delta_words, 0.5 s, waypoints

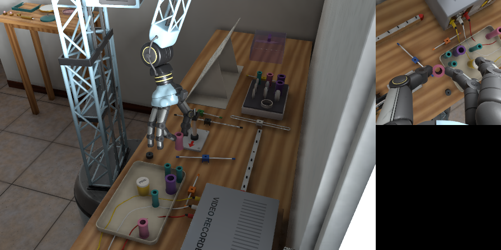R -33 779 972, 24 90 -38, -79 -4 -61, 24, tips 0 -25 175, 30 94 176, 0 23 177, -30 96 176. Camera 937, 0 61 79, 100 0 0

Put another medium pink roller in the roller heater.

R right 100 up 10 away 70 ccw 14 close 15t500506498i500500500m500490497r500499500
